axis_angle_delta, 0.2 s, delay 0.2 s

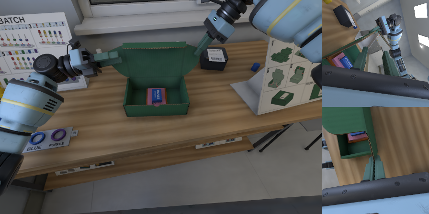R 673 -168 945, 0 49 -87, 100 0 0, 2. L 633 119 954, 14 -99 7, -62 -4 79, 36. Base. Camera 217 -4 1206, 62 -4 -79, -6 -100 0

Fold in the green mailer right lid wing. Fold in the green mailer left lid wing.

right position: 0.0 0.3 -0.9; rotation: 0.10 0.94 0.33 0.8; gripper: 0.0
left position: -0.3 4.3 1.5; rotation: 0.75 -0.52 -0.40 33.8
base: 0.0 0.0 0.0
